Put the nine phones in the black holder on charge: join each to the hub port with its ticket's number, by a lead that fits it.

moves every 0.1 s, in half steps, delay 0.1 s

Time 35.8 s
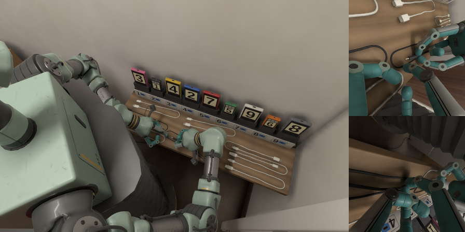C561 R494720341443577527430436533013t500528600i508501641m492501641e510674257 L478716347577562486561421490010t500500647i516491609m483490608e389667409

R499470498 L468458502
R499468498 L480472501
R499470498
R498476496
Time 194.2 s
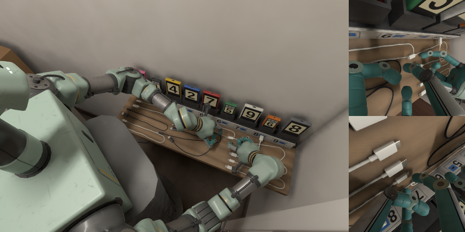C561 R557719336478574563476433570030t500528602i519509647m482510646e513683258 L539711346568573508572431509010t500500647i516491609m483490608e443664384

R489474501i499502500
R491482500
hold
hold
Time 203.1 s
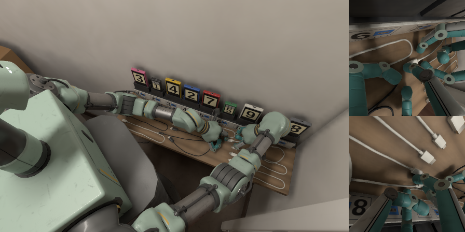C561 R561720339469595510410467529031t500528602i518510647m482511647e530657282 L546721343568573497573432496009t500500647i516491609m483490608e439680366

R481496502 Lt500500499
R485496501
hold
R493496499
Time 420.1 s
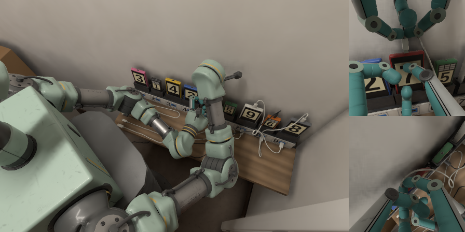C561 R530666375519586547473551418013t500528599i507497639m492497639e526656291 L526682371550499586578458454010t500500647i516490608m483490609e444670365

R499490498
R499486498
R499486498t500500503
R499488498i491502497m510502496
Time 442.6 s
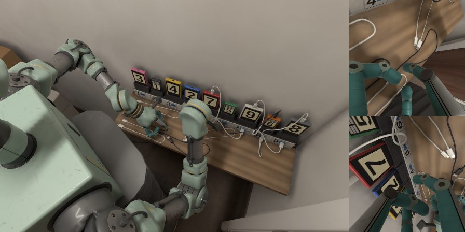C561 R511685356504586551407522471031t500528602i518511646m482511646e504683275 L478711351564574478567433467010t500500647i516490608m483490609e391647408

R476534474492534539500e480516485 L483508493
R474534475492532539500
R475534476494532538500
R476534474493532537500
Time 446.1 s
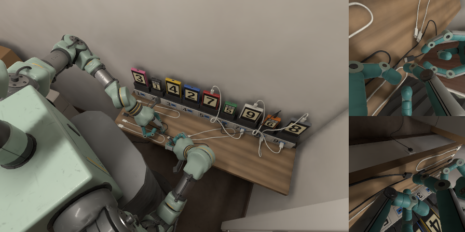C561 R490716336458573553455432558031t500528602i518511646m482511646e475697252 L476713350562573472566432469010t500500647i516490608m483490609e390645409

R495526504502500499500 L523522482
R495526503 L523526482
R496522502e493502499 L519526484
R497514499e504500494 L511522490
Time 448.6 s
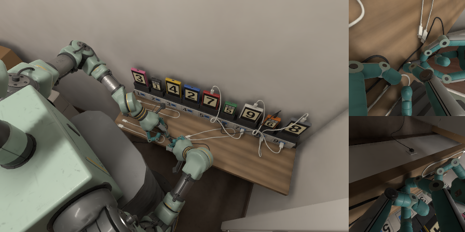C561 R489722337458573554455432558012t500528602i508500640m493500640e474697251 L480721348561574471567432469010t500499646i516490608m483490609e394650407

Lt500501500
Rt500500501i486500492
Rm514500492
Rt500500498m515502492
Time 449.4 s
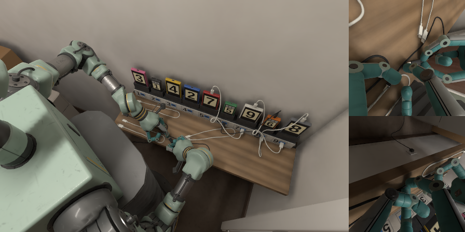C561 R489722337458573554455432558012t500528599i508501641m493502640e474697250 L480721348561574471567432469010t500500646i516490608m483490609e394650407

Ri485498491 L485478505
R499492498t500500501 L476464509
R499486498m516500491 L467452514
R499480498 L464446513
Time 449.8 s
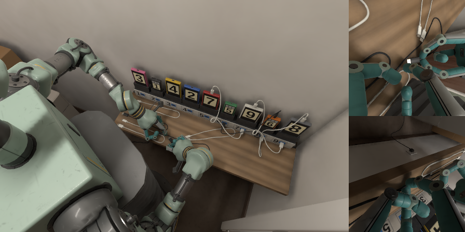C561 R489721337458573554455432558012t500528600i508502641m493502640e474697250 L476716350561574471567432469010t500500646i516490608m483490609e391646409

R499472498 L468452511
R499470498 L477464507
R501468497
R501472497 L494490501
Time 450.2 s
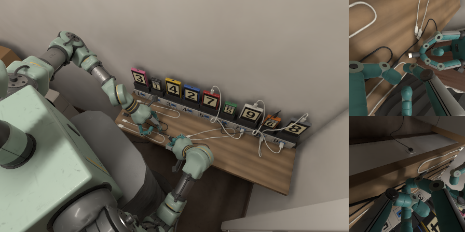C561 R489717337458573554455432558012t500528600i508502641m493502640e477697250 L472710352561573471567432469010t500500646i516490608m483490609e386641411

R501478497501500502500
hold
R499492498
hold
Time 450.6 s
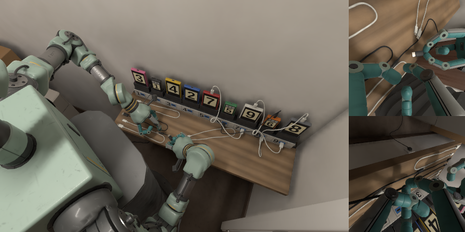C561 R489715337458573554455432558012t500528600i508502641m493502640e478696250 L472710352561574471567432469010t500500646i516490608m483490609e386641411

hold
hold
hold
Re526496485
Re558490468
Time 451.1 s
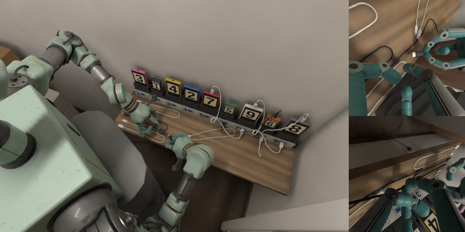C561 R489714337458573554455431557012t500528601i508502641m493502640e479696249 L472710352561574471567432469010t500500646i516490608m483490609e386641411

Re584480453
Re596474451
Re600466454
Re601460460
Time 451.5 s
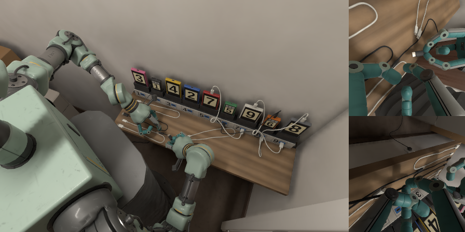C561 R489714338458573554455432558012t500528600i508502641m493502640e493693242 L472710352561574471567432469010t500500646i516490608m483490609e386641411

Re599454466
Re598450473
Re595446481
Re581452488
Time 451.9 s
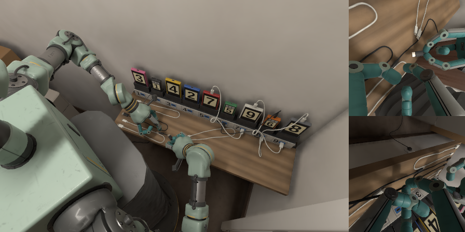C561 R489714338458573554455432558012t500528601i508502641m493502640e509685237 L472710352561574471567432469010t500500646i516490608m483490609e386641411

hold
hold
hold
hold
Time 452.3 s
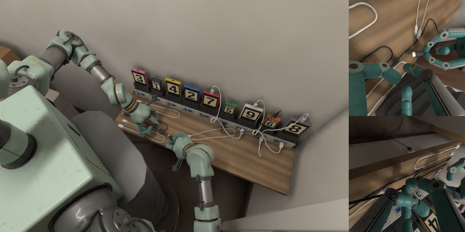C561 R489715337458573554455432558012t500528600i508502641m493502640e515681236 L472710352561574471567432469010t500500646i516490608m483490609e386641411

L499496498
L504494498499498498500
L511490499496492495500
L524484499490484494500
L536478501486476489500
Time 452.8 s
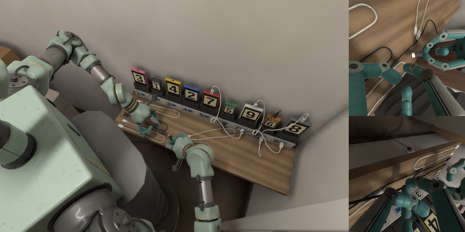C561 R489714337458573554455431557012t500528600i508502641m493502640e515681236 L473709352563572471566431471010t500500646i516490608m483490609e385642410

L547470502482470486500
R499496498 L554466501481466485500
R499488498502502499500 L555464500479462484500
R503480496502506499500 L557464499479462484500
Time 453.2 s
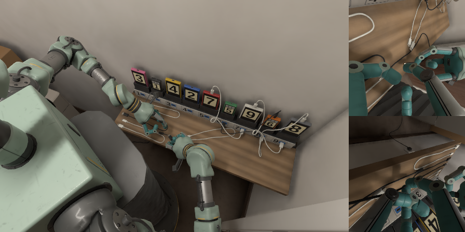C561 R489714337458573554455431557012t500528600i508502641m493502640e515681236 L481704352572565476565425489010t500500646i516490608m483490609e385649407

R511472495504516500500 L558464501479462484500
R516468492507524501500 L558464501481462483500
R524470491512534501500 L559464503481460483500
R528474489513542500500 L558464501478460482500
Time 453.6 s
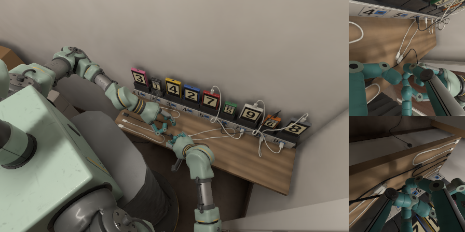C561 R491710337463571560461430559012t500528600i508502641m493502640e514681232 L491699353582556485558419511010t500500646i516490608m483490609e387658402

R530478488514546502500 L560462500478460482500
R532480489514548502500 L560464500478462482500
R535482494516548501500 L560464500479462484500
R538486501516550501500 L558464501479462484500
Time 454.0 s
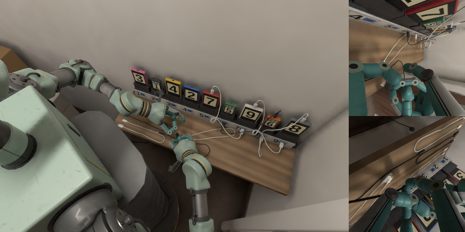C561 R497707336479566572477425562012t500528601i508501641m493502640e506684224 L501693354588547497545417533010t500500646i516490608m483490609e391669393

R543494515516550501500 L558464501479460484500
R548502526514550502500e411540518 L558464501479460484500
R551508537513548500500 L555464500481462483500
R555512545513548500500 L550468502481466485500
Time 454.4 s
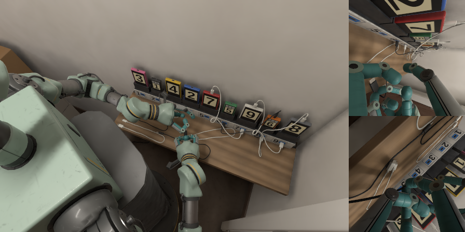C561 R505706339499559581494420559012t500528600i508501641m493502640e493690225 L511687354591539511528419551010t500500646i516490608m483490609e399678382

R557514548513548500500 L538474501485474487500
R556516551514548502500 L527480500489480492500
R551520555513542500500 L515488499
R547524555512536501500
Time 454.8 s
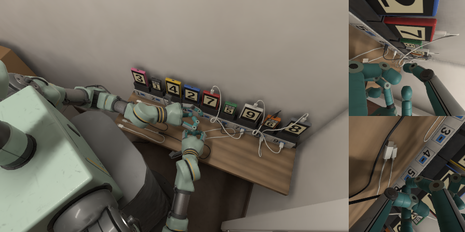C561 R515709347521553582510415552012t500528600i508501641m493502640e479696236 L517683355591534522515422561010t500500646i516490608m483490609e405683374

R535524550509524500500
R525520539504514500500
R514512524
hold
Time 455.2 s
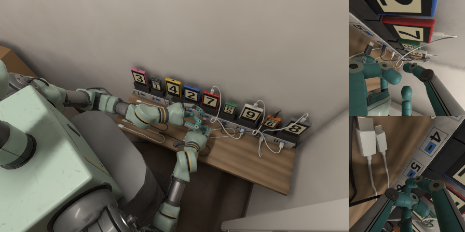C561 R521713355531550581517413547012t500528600i508501641m493502640e475697244 L518683355591534523514422561010t500500646i516490608m483490609e405683374

hold
hold
hold
hold
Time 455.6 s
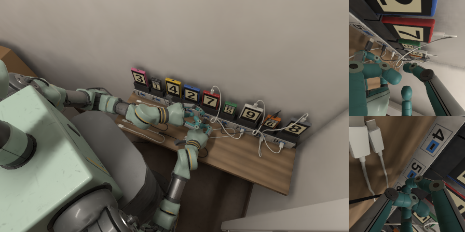C561 R521713356532550581517413547012t500528600i508501641m493502640e475697245 L518683355591534523514422561010t500500646i516490608m483490609e405683374

hold
R499498498
hold
hold
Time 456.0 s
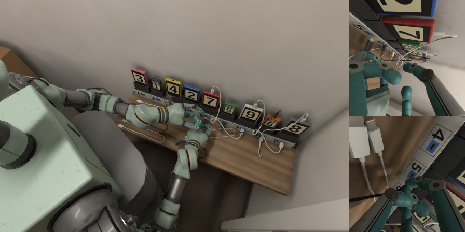C561 R521713356532550581517413547012t500528601i508501641m493502640e475697245 L518683355591534523514422561010t500500646i516490608m483490609e405683374

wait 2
R500506500498500501500 L497500504496498497500
R501512502495498504500 L495504507490496494500
R503518507493496508500 L489510514482492491500
R504518509493496508500 L485516520475488485500
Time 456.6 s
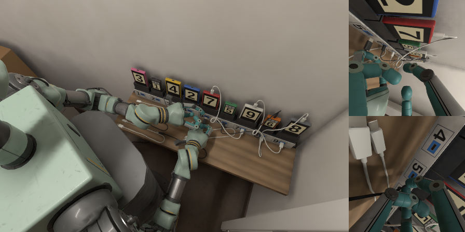C561 R522715356531551580518414548012t500528600i508501641m493502640e476697245 L518683356591533523512424564010t500500646i516490608m483490609e403684373

R505514511494498505500 L484522526467486483500
R502508508 L483524528464484480500
L481524529461482479500
R499498503 L481526529461482479500
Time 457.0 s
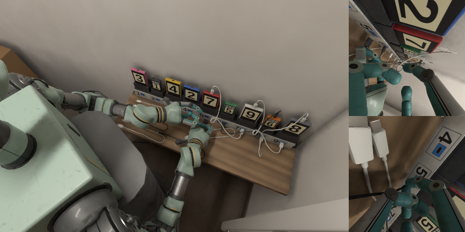C561 R522717358528555579520416551012t500528601i508501641m493502640e478696247 L515687360593529525500436577010t500500646i516490608m483490609e396687369

L481526529460482477500
L482526531460482477500
L483526528461482479500
L484524526464484482500
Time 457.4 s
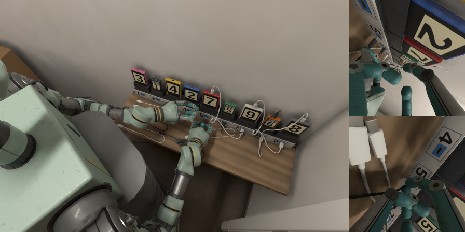C561 R522717358528555579520416551012t500528600i508501641m493502640e478696248 L512691365593523528484456588010t500500646i516490608m483490609e389690363

L487518519472486484500
L490512516481490489500
L493506508488494494500
hold
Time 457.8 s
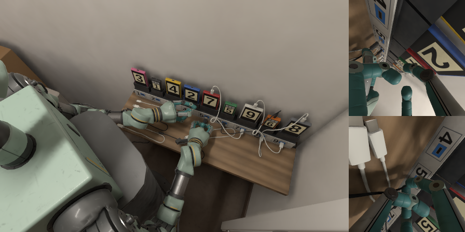C561 R522717358528555579520416551012t500528600i508501641m493502640e478696248 L510695369593520532475471592010t500500646i516490608m483490609e386692357

hold
L499498498
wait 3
R500496500
R501496502
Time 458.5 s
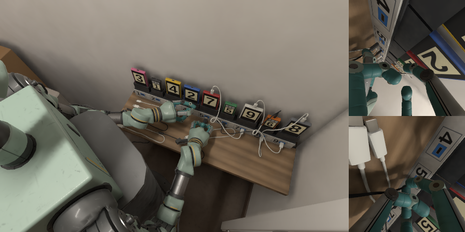C561 R522717358528555579520416551012t500528600i508501641m493502640e478696248 L510695369592521532474473593010t500500646i516490608m483490609e386692357

R503496505
R503498507
R504498509
R504496509
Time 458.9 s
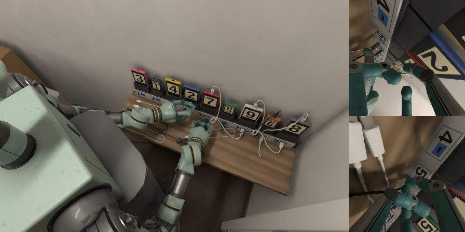C561 R523717359528555579520416551012t500528601i508501641m493502640e479696249 L510695369592521532474473593010t500500646i516490608m483490609e386692357

R504494513
R506494517t500499498
R508494521
R510494522t500500499i486501493m515503493
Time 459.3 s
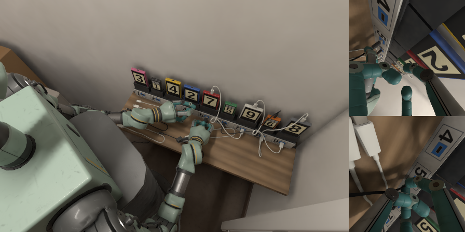C561 R523717360528555579520417551012t500527599i508499639m494499639e480696251 L510695369593520532474473593010t500500646i516490608m483490609e387692357

R511494523m514504494
R512492525i486503495
R511490528t500500501i486505496m513507496
R513488531
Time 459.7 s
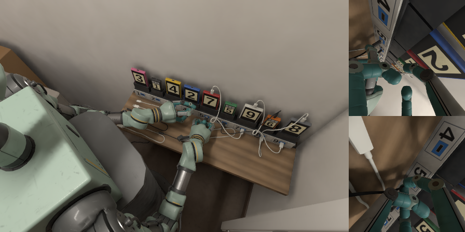C561 R524717362528556578520417552013t500528599i508496637m494496637e481696253 L510695369593520532474473593010t500500646i516490608m483490609e387692357

R512488534
R513488536t500500501
R511492532t500500499i488506498
Rt500500498m509507499
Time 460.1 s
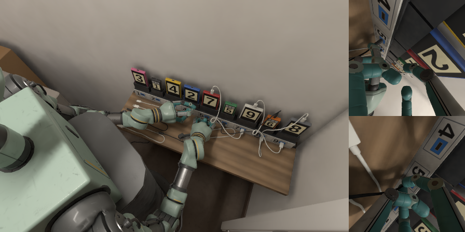C561 R525717364528556578520417552015t500527600i508493636m494494635e482695255 L510695369593520532474473593010t500500646i516490608m483490609e387692357

R509494524
R505496515
R501498506t500500501
R499500498
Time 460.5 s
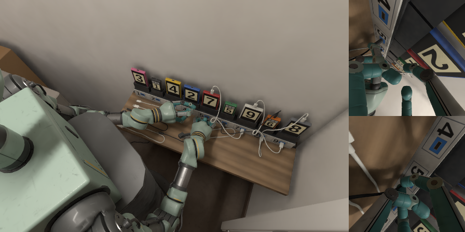C561 R525717364528556578520417552017t500527598i508491635m494492635e481695255 L510695369593520532474473593010t500500646i516490608m483490609e387692357

R497502493
R497502493t500500502
R497500495i488506497m510505497
Ri488504496m511504496
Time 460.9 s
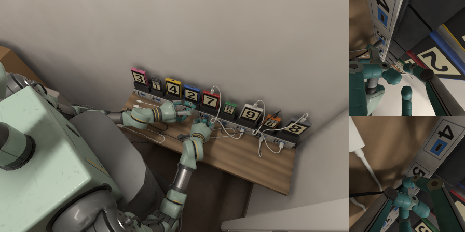C561 R524717362528555579520417551013t500528600i507496638m493497638e481696252 L510695369592521532474473593010t500500646i516490608m483490609e387692357

R500498500t500500498m512503496
hold
Ri488503496
hold
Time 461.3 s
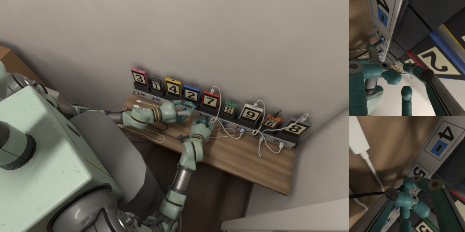C561 R524717362528555579520416551012t500528599i507498639m493498639e480696252 L510695369592521532474473593010t500500646i516490608m483490609e387692357

hold
Rt500500501i506503500m494503500
hold
Rt500500502i506503499m494503499
Rt500501502i508505502m492505502
